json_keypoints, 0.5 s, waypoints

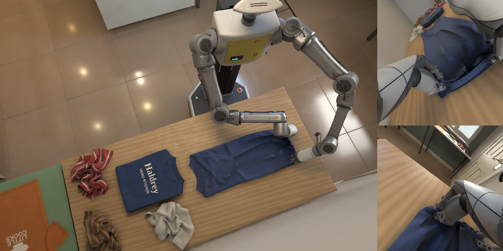R 516 225 819, 0 0 -100, -14 99 -1, 0, tips 16 35 134, 25 50 134, 6 53 136, -11 51 132. L 680 240 819, 1 0 -100, -14 99 -1, 0, tips 17 -44 135, 25 -60 135, 6 -58 135, -11 -54 131. Base. Camera 911 -471 2459, -32 7 -94, 20 98 0
{"right": {"points": [515.3, 225.1, 938.6, 517.1, 214.6, 818.7, 514.4, 234.4, 818.6], "thumb": [16.0, 35.5, 134.4], "index": [24.6, 50.1, 134.2], "middle": [6.1, 53.0, 135.7], "ring": [-11.2, 50.8, 131.6]}, "left": {"points": [679.1, 240.4, 938.6, 678.4, 249.7, 818.5, 681.2, 229.9, 818.7], "thumb": [17.4, -44.3, 134.8], "index": [24.7, -60.4, 135.0], "middle": [6.5, -58.1, 135.3], "ring": [-11.4, -53.7, 131.3]}, "base": [0.0, 0.0, 0.000]}

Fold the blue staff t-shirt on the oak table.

{"right": {"points": [517.1, 213.6, 976.6, 518.6, 203.1, 856.7, 515.9, 223.1, 856.6], "thumb": [19.3, 59.8, 125.4], "index": [21.3, 40.2, 130.2], "middle": [5.7, 45.8, 131.6], "ring": [-11.3, 51.5, 131.5]}, "left": {"points": [680.8, 231.2, 975.0, 679.8, 241.0, 855.0, 682.6, 221.2, 855.0], "thumb": [19.6, -67.1, 125.5], "index": [22.7, -50.2, 130.3], "middle": [5.6, -50.5, 131.7], "ring": [-11.4, -53.6, 131.3]}}
